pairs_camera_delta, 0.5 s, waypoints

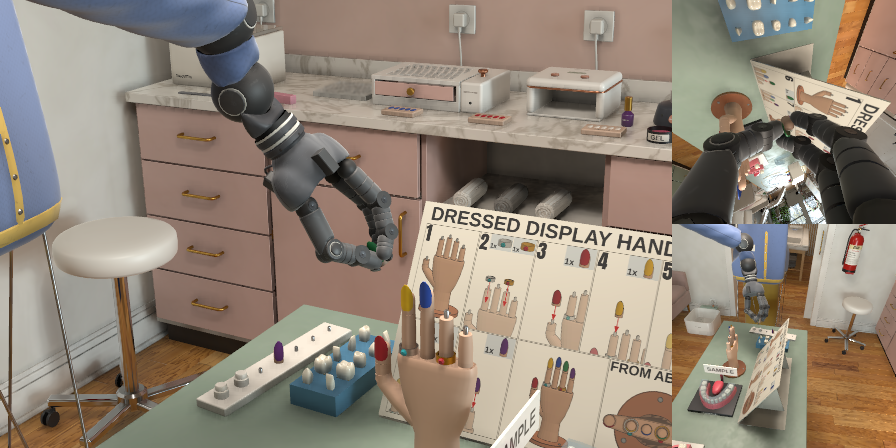R 49 35 1316, 62 75 25, 56 -64 52, 0, tips 0 -12 175, 15 17 178, -15 0 174. Camera 715, -3 -94 -33

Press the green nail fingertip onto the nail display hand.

position x=+46 y=-23 z=-133 rotation rx=+14.1 ry=+14.3 rz=+23.2 thumb thumb_x=+0 thumb_y=+16 thumb_z=-7 index index_x=+0 index_y=-22 index_z=-9 middle middle_x=+0 middle_y=-5 middle_z=-2
